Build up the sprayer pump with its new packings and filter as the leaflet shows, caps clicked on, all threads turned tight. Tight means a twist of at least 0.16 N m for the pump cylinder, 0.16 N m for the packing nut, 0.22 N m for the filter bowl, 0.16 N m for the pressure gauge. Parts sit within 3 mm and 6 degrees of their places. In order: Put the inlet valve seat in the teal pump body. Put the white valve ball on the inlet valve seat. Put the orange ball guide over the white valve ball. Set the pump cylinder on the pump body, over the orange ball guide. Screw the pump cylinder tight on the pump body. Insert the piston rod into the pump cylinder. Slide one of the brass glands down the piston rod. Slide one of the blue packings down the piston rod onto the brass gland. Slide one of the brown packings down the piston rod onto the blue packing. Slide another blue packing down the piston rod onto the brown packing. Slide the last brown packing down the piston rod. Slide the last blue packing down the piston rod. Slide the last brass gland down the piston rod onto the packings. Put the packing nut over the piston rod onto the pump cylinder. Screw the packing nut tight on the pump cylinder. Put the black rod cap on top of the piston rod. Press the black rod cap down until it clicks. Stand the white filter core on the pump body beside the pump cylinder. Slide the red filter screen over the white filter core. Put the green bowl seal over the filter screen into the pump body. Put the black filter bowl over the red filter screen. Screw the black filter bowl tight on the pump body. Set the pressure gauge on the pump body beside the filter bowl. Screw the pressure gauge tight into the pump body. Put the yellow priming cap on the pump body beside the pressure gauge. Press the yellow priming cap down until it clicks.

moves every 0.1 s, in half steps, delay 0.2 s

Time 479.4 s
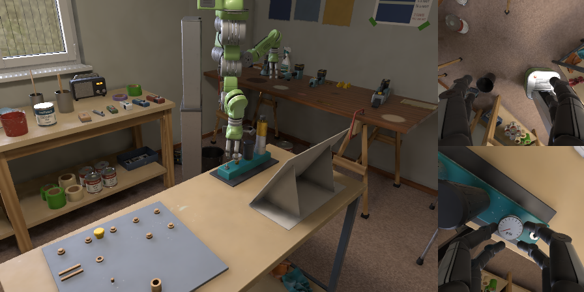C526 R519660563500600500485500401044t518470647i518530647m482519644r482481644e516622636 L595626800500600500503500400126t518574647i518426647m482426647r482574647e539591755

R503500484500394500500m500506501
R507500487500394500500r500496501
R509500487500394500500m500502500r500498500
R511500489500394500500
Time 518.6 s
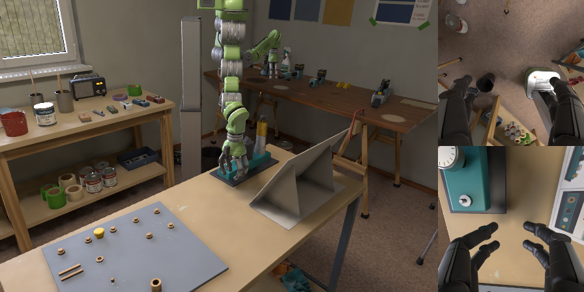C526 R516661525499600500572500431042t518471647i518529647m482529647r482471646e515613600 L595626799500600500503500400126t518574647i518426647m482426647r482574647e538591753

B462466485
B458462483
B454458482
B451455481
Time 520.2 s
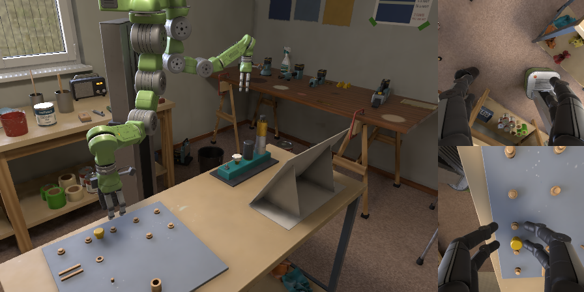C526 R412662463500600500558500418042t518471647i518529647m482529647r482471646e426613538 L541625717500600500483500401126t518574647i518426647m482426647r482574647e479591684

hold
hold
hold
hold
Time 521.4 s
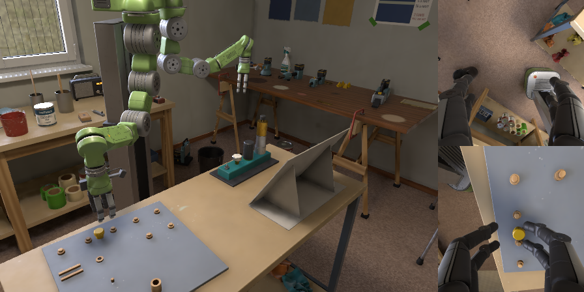C526 R407662461500600500557500418042t518471647i518529647m482529647r482471646e421613535 L539625713500600500482500402126t518574647i518426647m482426647r482574647e475591680

R492484475500428500500
R492494471500420498500
R494502471500418498500
R494510471498418500500
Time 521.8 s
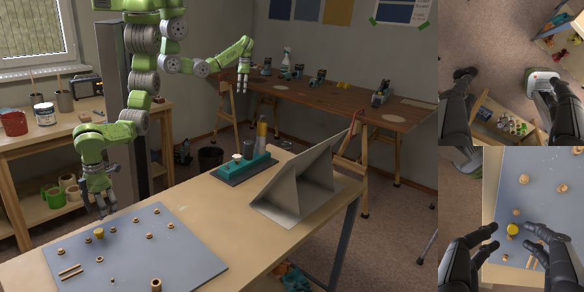C526 R406657457500600500583500444042t518471647i518529647m482529647r482471646e420610531 L539626713500600500482500402126t518574647i518426647m482426647r482574647e475591680

R494518473498422500500
R496526480498440500500
R497528488500462500500
R498518496500482500500
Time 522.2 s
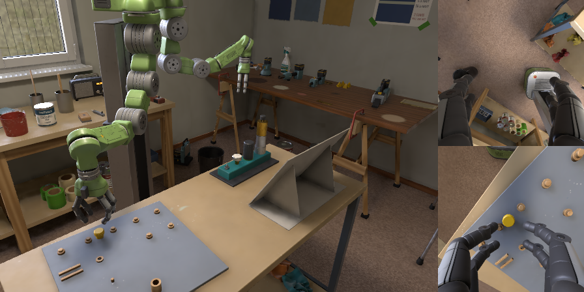C526 R405659452500600500600500493042t518471647i518529647m482529647r482471646e419607526 L539625713500600500482500402126t518574647i518426647m482426647r482574647e475591680

hold
hold
hold
hold
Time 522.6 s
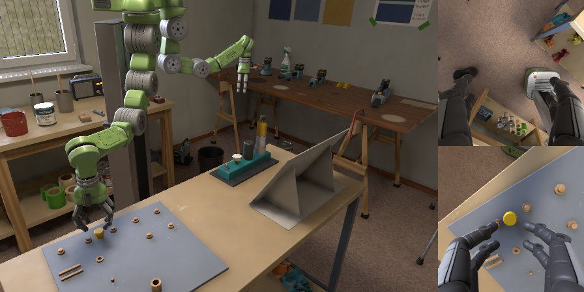C526 R405664449500600501598500518042t518471647i518529647m482529647r482471646e419607524 L539625713500600500482500402126t518574647i518426647m482426647r482574647e475591680

hold
R498498502
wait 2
R498514502e500518502
R496530500498500502500e500520502
R496540500
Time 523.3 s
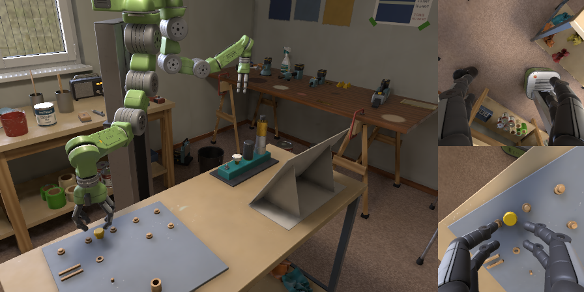C526 R405663449500600500599500517042t518471647i518529647m482529647r482471646e419607524 L539625713500600500482500402126t518574647i518426647m482426647r482574647e475591680

R498540500
R498538502
R498526502
R498514502
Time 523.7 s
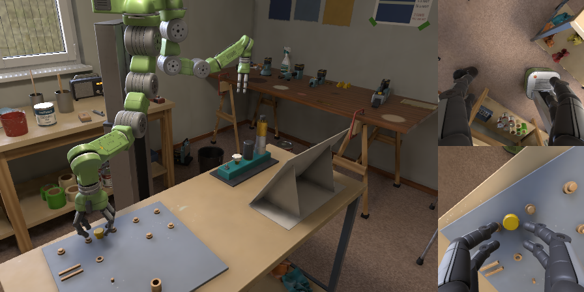C526 R404671449499600500599501517042t518471647i518529647m482529647r482471646e419610525 L539625713500600500482500402126t518574647i518426647m482426647r482574647e475591680

hold
hold
hold
R500498502t500506500i500494500m500494500r500505500
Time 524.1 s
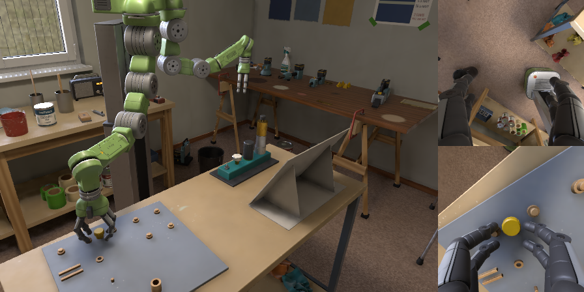C526 R404675449499600500599501517042t518471647i518529647m482529647r482471646e419611525 L539625713500600500482500402126t518574647i518426647m482426647r482574647e475591680

Rt500510500i500490500m500489500r500510500
Rt500504499i500494499m500495499r500505499
Rt500501500i500498500m500499500r500501500
Rm500497500r500503500
Rt500505499i500493498m500494499r500505499
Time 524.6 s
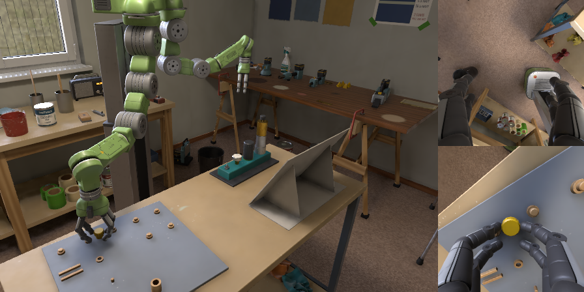C526 R404675449499600499599501517030t518478647i518523647m482522647r482477646e419611525 L539625713500600500482500402126t518574647i518426647m482426647r482574647e475591680

Rt500510497i500486495m500486496r500513496
Rt500515495i500479492m500482493r500518493
hold
Rt500515495i500479493m500491496r500510497
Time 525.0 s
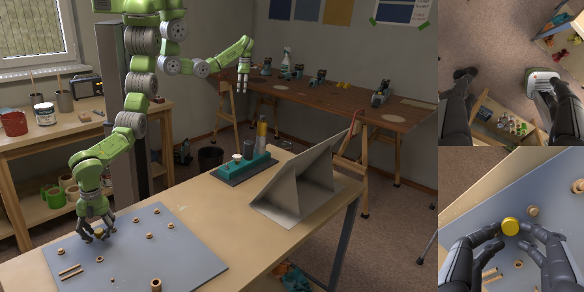C526 R404675449499600499599501517027t518478646i518521646m482516645r482483645e419611525 L539625713500600500482500402126t518574647i518426647m482426647r482574647e475591680

Rm500495499r500505499
Rt500514495i500480493m500496499r500504499
Rt500513496i500481494m500497499r500502499
Rt500512496i500483494m500498499r500501499
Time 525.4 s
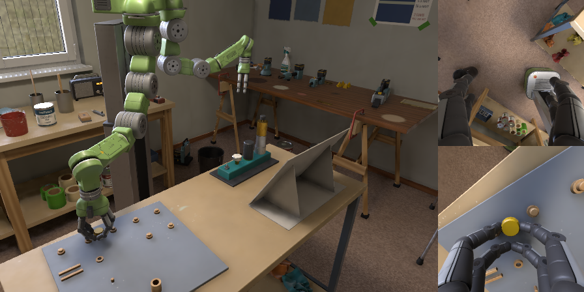C526 R404675449499600499599501517026t518479646i518521646m482506641r482494641e419611525 L539625713500600500482500402126t518574647i518426647m482426647r482574647e475591680

Rt500511497i500484495m500499500r500499500
Rt500510497i500486496m500501501r500499501
R500486500t500509497m500502501r500498501
R500466500i500487496m500502501
R512442499t500508498i500488497m500503501r500497501
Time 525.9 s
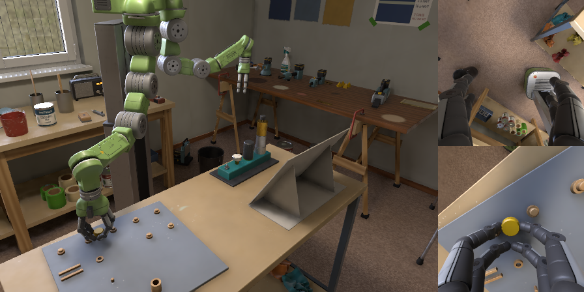C526 R405675449499600500599501517026t518479647i518521647m482507643r482492642e419611525 L539625713500600500482500402126t518574647i518426647m482426647r482574647e475591680

R535426495t500507498i500489497m500503501
R563422487500502498500i500490497m500503501r500497501
R594430484502504498500
R612442485502506500500
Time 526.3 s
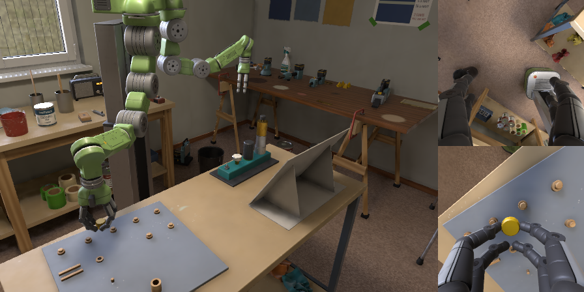C526 R408664448499600499599501517027t518479647i518521647m482509643r482489643e420609525 L538625713500600500482500402126t518574647i518426647m482426647r482574647e475591680

R619452490500506500500
R623460498500506498500
R624464505500506498500
R623468515
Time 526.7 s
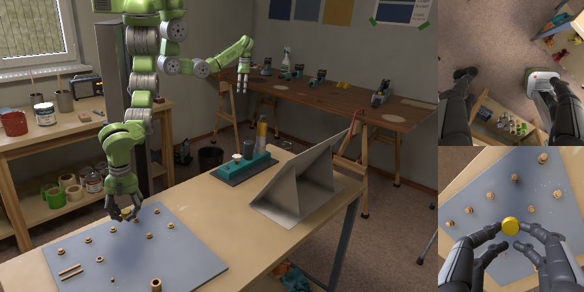C526 R433651445499600499599501513027t518479647i518521647m482511644r482488644e428606521 L539626713500600500482500402126t518574647i518426647m482426647r482574647e475591680

R621468522500506500500
R620470532500506498500
R619474540500506498500
R616478550500506498500
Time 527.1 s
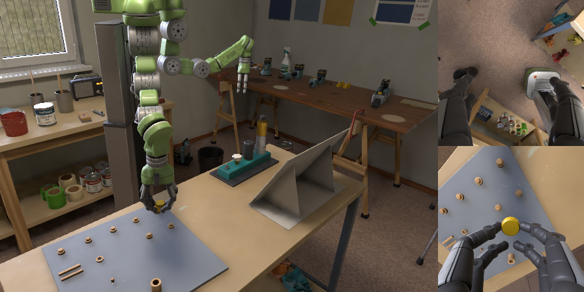C526 R459644449499600499600501508027t518479647i518521647m482511644r482488644e439603520 L539625713500600500482500402126t518574647i518426647m482426647r482574647e475591680

R611478560500506498500
R605482569500506498500
R600482579500506500500
R591486588502508500500
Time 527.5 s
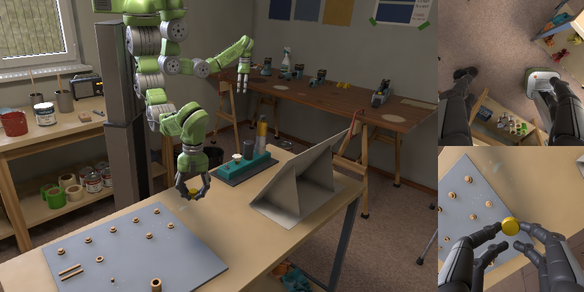C526 R484640460499600499600501504027t518479647i518521647m482511644r482488644e449602524 L539626713500600500482500402126t518574647i518426647m482426647r482574647e475591680

R584488595502508498500
R573490605502508498500
R563492612500506498500
R550496617500506500500
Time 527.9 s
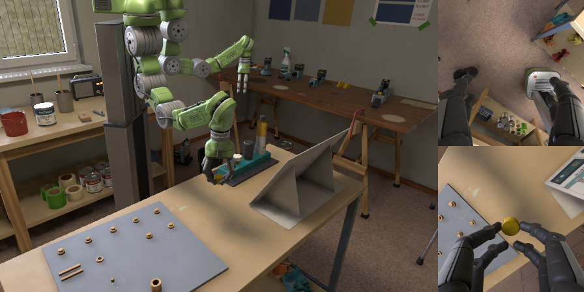C526 R503637479499600499600501499027t518479647i518521647m482511644r482488644e456602532 L539626713500600500482500402126t518574647i518426647m482426647r482574647e475591680

R540500622502508500500
R528504625502508500500
R513510628502508498500
R501518629502506498500
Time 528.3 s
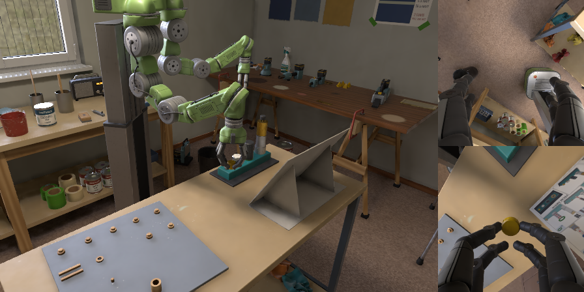C526 R514637503499600499600501493027t518479647i518521647m482511644r482488644e456602545 L539626714500600500482500402126t518574647i518426647m482426647r482574647e475591680

R489526626502506500500
R482536615502506500500
R476550598502506500500
R478554570502504500500
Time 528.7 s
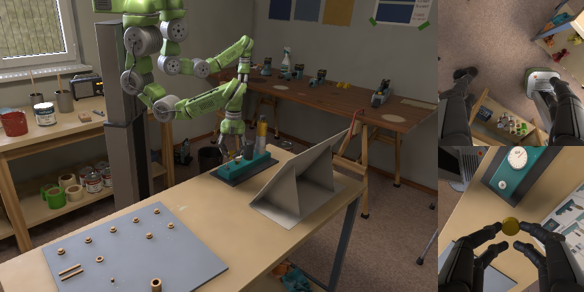C526 R514641530500600498599500488027t518479647i518521647m482511644r482488644e449606557 L539626714500600500482500402126t518574647i518426647m482426647r482574647e475591680

R485550539
R493536515
R496518504
hold
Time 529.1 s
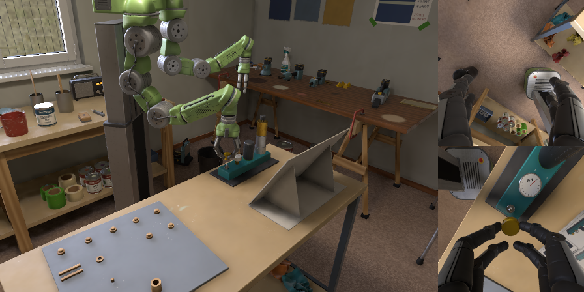C526 R510651543499600499599500486027t518479647i518521647m482511644r482488644e441614563 L539626714500600500482500402126t518574647i518426647m482426647r482574647e475591680

hold
hold
hold
hold
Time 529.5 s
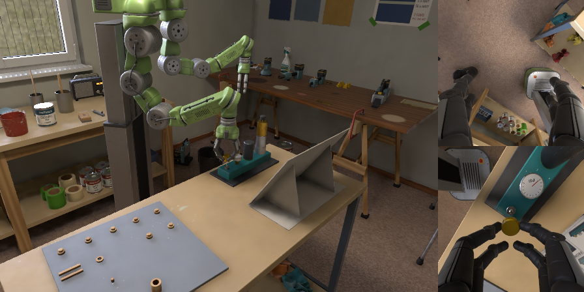C526 R510653543500600499599500486027t518479647i518521647m482511644r482488644e440616563 L539626714500600500482500402126t518574647i518426647m482426647r482574647e475591680

R498500496
hold
hold
hold
R499506510
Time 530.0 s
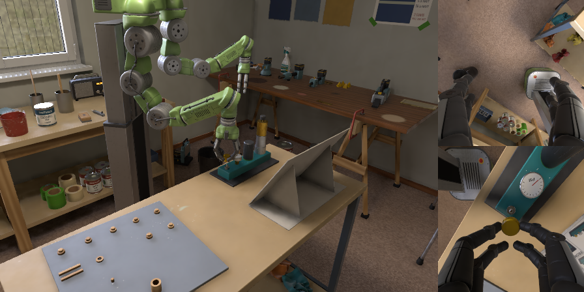C526 R510653543499600499599500486027t518479647i518521647m482511644r482488644e441616563 L539626714500600500482500402126t518574647i518426647m482426647r482574647e475591680

R502514520
R502522520e499506506
R503524514498502500500e496504504
R499522508
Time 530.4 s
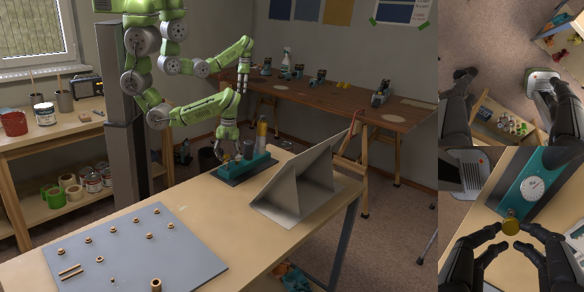C526 R511654545499600499599501486027t518479647i518521647m482511644r482488644e440617564 L539626714500600500482500402126t518574647i518426647m482426647r482574647e475591680

R498518502500500500500
R498512500
R498506500
R496502502
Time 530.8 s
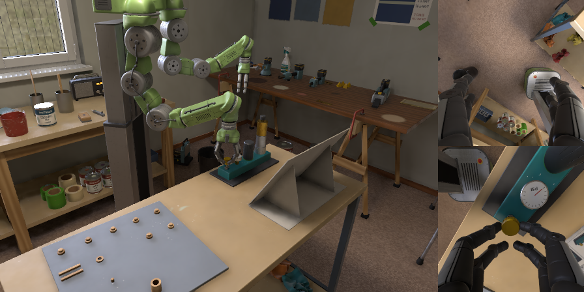C526 R511659547499600498599501485027t518479647i518521647m482511644r482488644e439618564 L539626714500600500482500402126t518574647i518426647m482426647r482574647e475591680

R494500499
hold
R496498496
R498500496
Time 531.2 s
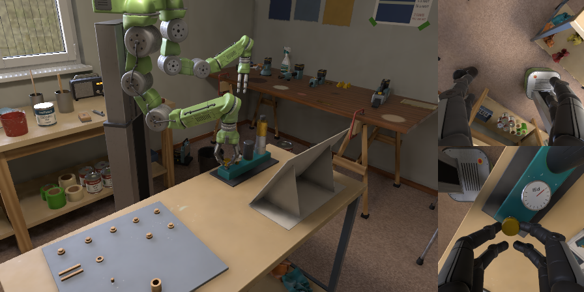C526 R511660548499600499599501485027t518479647i518521647m482511644r482488644e439618564 L539626714500600500482500402126t518574647i518426647m482426647r482574647e475591680

R500500496
hold
R502498498
R502498502
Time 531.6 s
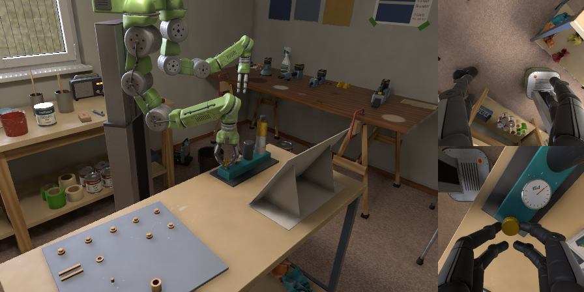C526 R511660547499600499599501485027t518479647i518521647m482511644r482488644e439618564 L539626714500600500482500402126t518574647i518426647m482426647r482574647e475591680

hold
R498500504t500508497i500489497m500499499r500501500
hold
R496500500
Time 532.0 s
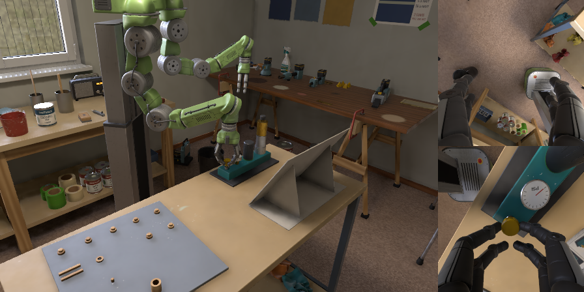C526 R511660547499600499599501486027t518479647i518521647m482511644r482488644e439618564 L539626714500600500482500402126t518574647i518426647m482426647r482574647e475591680

R496500498t500509497i500488496r500502499
R498502498i500486496m500498500r500503499
R498504498t500510497m500498499
hold
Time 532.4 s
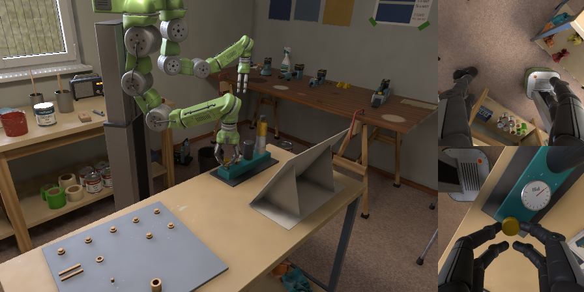C526 R511660547499600499599501485027t518479646i518522647m482510643r482489644e439618564 L539626714500600500482500402126t518574647i518426647m482426647r482574647e475591680

Rt500509497i500487496
Rt500508497i500488496m500501501r500499500
Rm500502501r500498500
R498502500t500507498i500489497m500503501r500497501
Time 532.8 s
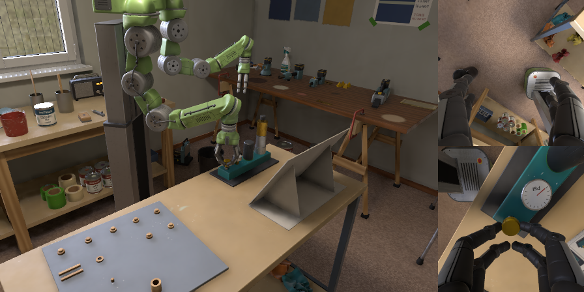C526 R511661547499600499599501485026t518479646i518522647m482508642r482491643e439619564 L539626714500600500482500402126t518574647i518426647m482426647r482574647e475591680

R498508500m500502501
R498512500t500509497i500487496m500499500r500501500
hold
Rm500498499
hold
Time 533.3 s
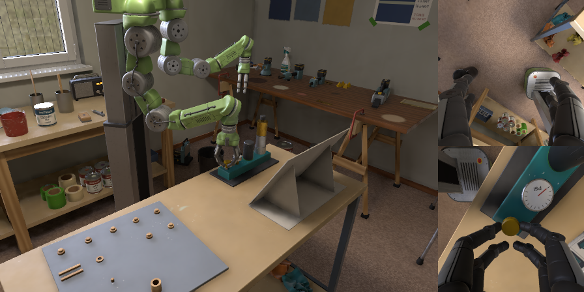C526 R511662547499600499599501485027t518479647i518521647m482510644r482489644e439619564 L539626714500600500482500402126t518574647i518426647m482426647r482574647e475591680

Ri500488496r500499500
Rt500506498i500491497m500501500
Rt500502499i500497499r500499500
Rt500499500i500501500
Rt500499500i500501500m500501500r500499500
Rt500498500i500502500m500502500r500498500
Rt500498500i500502500m500503500r500497500
R498500498t500495500i500505500m500509501r500492501
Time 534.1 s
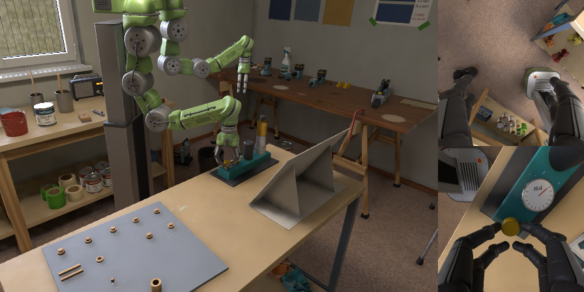C526 R511663547499600499599501485029t518477647i518523647m482510643r482489643e439619564 L539626714500600500482500402126t518574647i518426647m482426647r482574647e475591680

Rt500496500i500504500m500513503r500489502
Rt500498500i500502500m500512503r500489503
Rm500509502r500492502
R498496500m500505501r500495501
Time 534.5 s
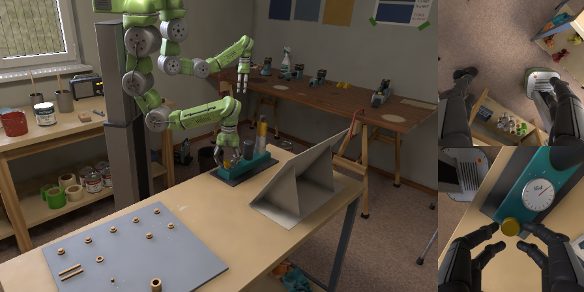C526 R511663547499600499599501485039t518473647i518527647m482520645r482480644e439619564 L539626714500600500482500402126t518574647i518426647m482426647r482574647e475591680

R498488500502500498500r500497501
R496478500504502498500
R496476498
R498478498
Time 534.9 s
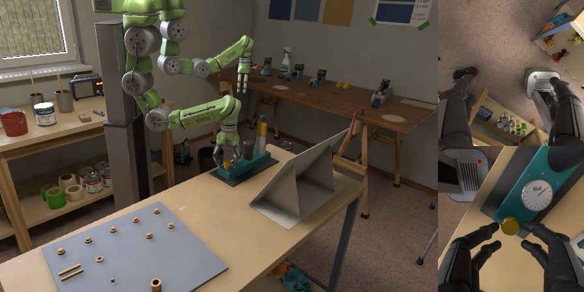C526 R511661547500600500599500485038t518473647i518527647m482526646r482474646e439619564 L539626714500600500482500402126t518574647i518426647m482426647r482574647e475591680

hold
R498496500
hold
hold
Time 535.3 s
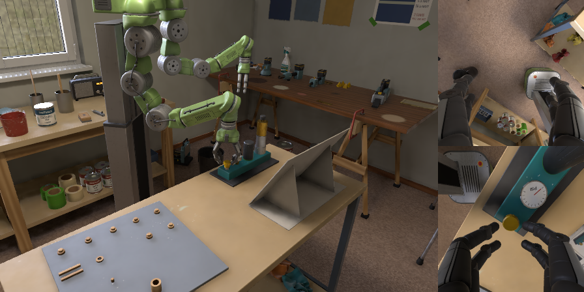C526 R511658547500600500599500485038t518473647i518527647m482526646r482473647e439618564 L539626714500600500482500402126t518574647i518426647m482426647r482574647e475591680

Rt500503500i500496500m500498501r500503500
Rt500505500i500494500m500496501r500505500
Rt500505500m500495500r500505500
Rt500505500i500494500m500494500r500505500
Rt500505500i500494500m500494500r500505500
Rt500505500i500494500m500495500r500505500
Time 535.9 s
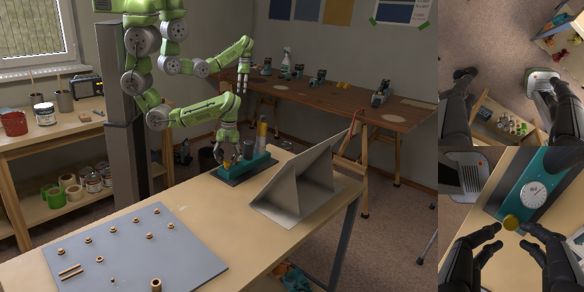C526 R511658547500600500599500485028t518478647i518522647m482522647r482478647e439618564 L539626714500600500482500402126t518574647i518426647m482426647r482574647e475591680

Rt500505500i500494500m500494500r500505500
Rt500505500i500494500m500494500r500505500
Rt500505500i500494500m500494500r500505500
Rt500505500i500494500m500494500r500506500
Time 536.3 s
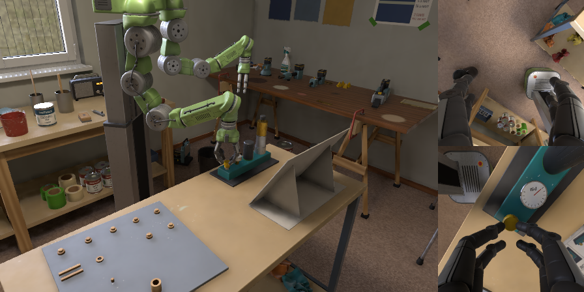C526 R511658547500600500599500485015t518484647i518515647m482516647r482483647e439618564 L539626714500600500482500402126t518574647i518426647m482426647r482574647e475591680

Rt500505500i500494500m500494500r500506500
Rt500505500i500494500m500494500r500506500
Rt500505500i500495500m500494500r500506500
Rt500505500i500497499r500505499
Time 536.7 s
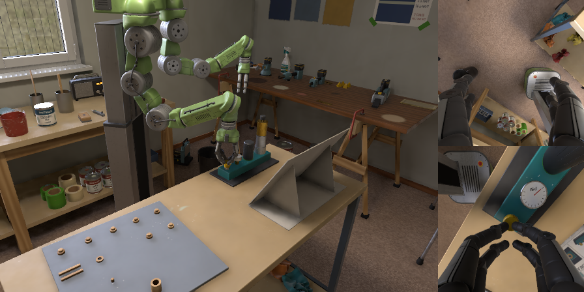C526 R511658547500600500599500485004t518490647i518509647m482510647r482489647e439618564 L539626714500600500482500402126t518574647i518426647m482426647r482574647e475591680

R498500498t500507497i500488495m500489495r500511495
R498512498t500510495i500484492m500485492r500515493
R498524500t500504498i500492497m500493497r500507497
R498530500
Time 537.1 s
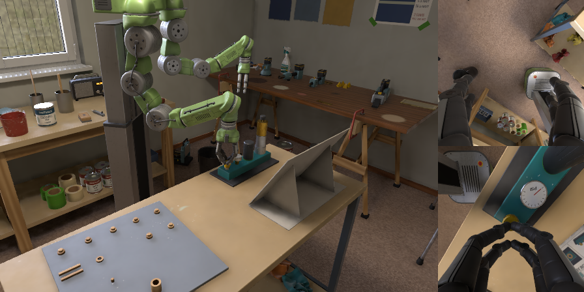C526 R511658547500600500599500485000t518494647i518506647m482505647r482493647e439618564 L539626714500600500482500402126t518574647i518426647m482426647r482574647e475591680

R496538500500500500500t500513494i500482491m500481490r500519491
Rt500522488i500470480m500468479r500531480
R496536500t500527484i500464474m500463473r500537474
R496536500
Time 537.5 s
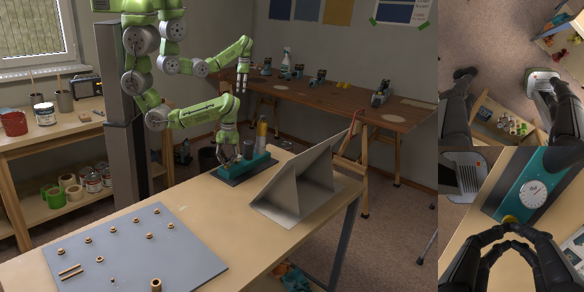C526 R511659547502600501599498485000t518493646i518504646m482505647r482494646e439619564 L538625714500600500482500402126t518574647i518426647m482426647r482574647e475591680

Ri500465476
R496532500t501525486i500466476m500464474r500535475
R496516500t501514492i500478486m500477484r500523485
R496496500t501492500i500505498m500504497r500496497
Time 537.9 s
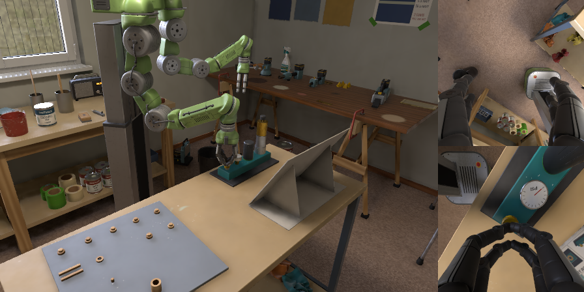C526 R511660547502600502599498485000t518494645i518503645m482504647r482495646e439619564 L538626714500600500482500402126t518574647i518426647m482426647r482574647e475591680

R496472498t500478502i500524502m500524500r500477501
R497446492t500477502i500526502m500525501r500475501
R488422473498498500500
R482406450t500493500
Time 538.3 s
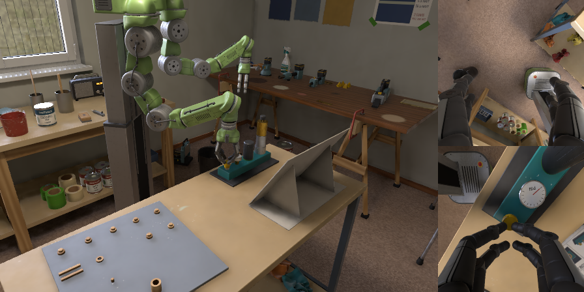C526 R512656547500600501599500485018t518481646i518515645m482515646r482484645e439618564 L539626714500600500483500402126t518574647i518426647m482426647r482574647e475591680

R478396430i500504500
R479396418
R481400414
R483414416
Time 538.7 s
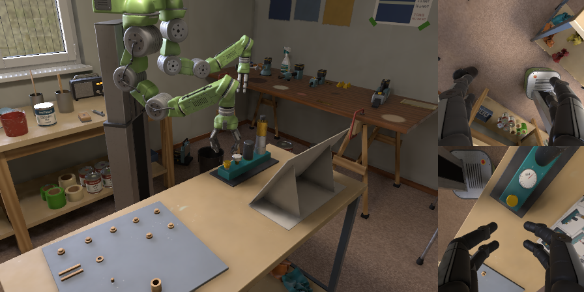C526 R508640538500600500599500486044t518470646i518530647m482530647r482470646e441605562 L538626714500600500483500402126t518574647i518426647m482426647r482574647e475591680

R484444430
R486474451
R492492475
R495498492
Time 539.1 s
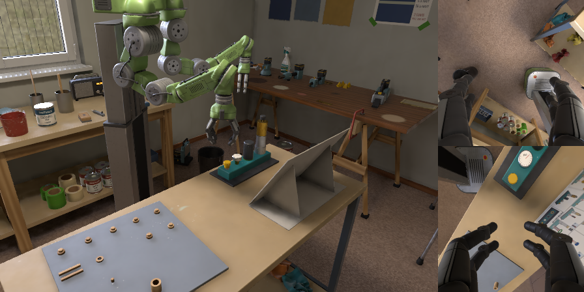C526 R505623521500600501599500486045t518470646i518530647m482530647r482469646e443588558 L539626714500600500482500402126t518574647i518426647m482426647r482574647e475591680

hold
R498500500
hold
hold
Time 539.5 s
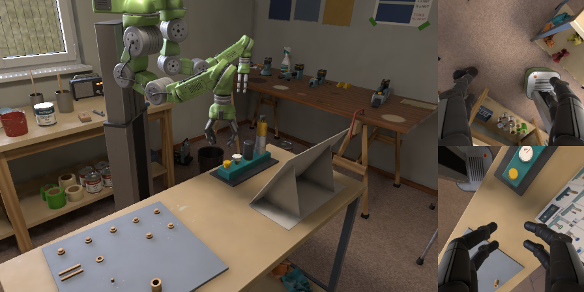C526 R504622518500600500599500486045t518470646i518530647m482530647r482469646e443587557 L539626714500600500482500402126t518574647i518426647m482426647r482574647e475591680

hold
hold
hold
hold
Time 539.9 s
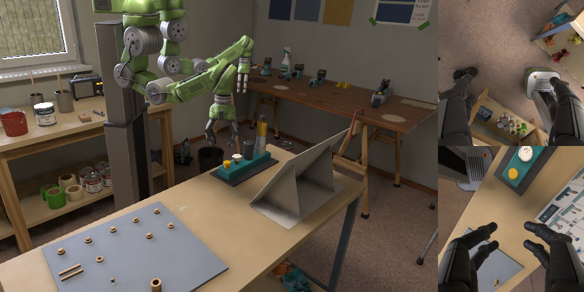C526 R504622518500600500599500486045t518470646i518530647m482530647r482469646e444587557 L539626714500600500482500402126t518574647i518426647m482426647r482574647e475591680

hold
hold
hold
hold
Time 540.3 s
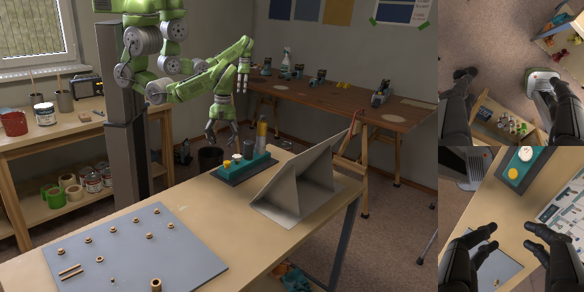C526 R504622518500600500599500486045t518470646i518530647m482530647r482469646e444587557 L539626714500600500482500402126t518574647i518426647m482426647r482574647e475591680

done
